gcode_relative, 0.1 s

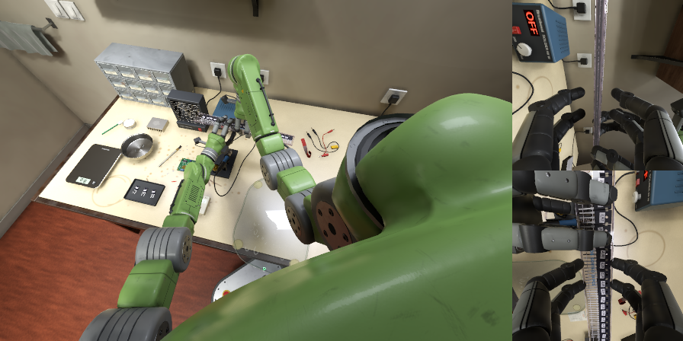R 574 -293 217, 0 0 -100, 65 -76 0, 37, tips 18 -27 146, 18 26 146, -18 27 146, -18 -26 146. L 634 -246 212, 57 -82 0, 0 0 100, 37, tips 18 27 147, 18 -27 146, -18 -27 146, -18 27 146. Head -32 60. Camera 91 -37 842, 42 -26 -87, -52 -85 0

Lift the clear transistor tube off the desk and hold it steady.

T1 G91 G1 X0.0 Y0.0 Z0.0 A0.0 B0.0 C0.0 S22.3
T2 G91 G1 X0.0 Y0.0 Z0.0 A0.0 B0.0 C0.0 S39.2
